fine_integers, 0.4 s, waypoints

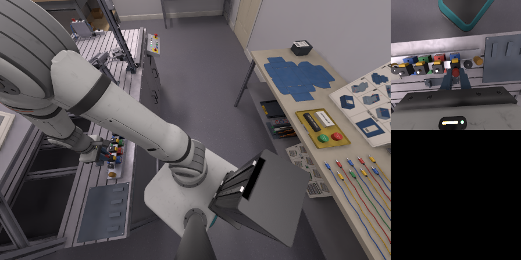R 431 184 117, 0 0 -100, -68 74 0, 17. Base. Camera -39 96 734, 28 -40 -87, -82 -57 0
43129,18380,11727,-11428,29248,55,1699,0,0,0

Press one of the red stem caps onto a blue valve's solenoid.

43119,18271,10674,-11414,29233,59,0,25,-2,-6
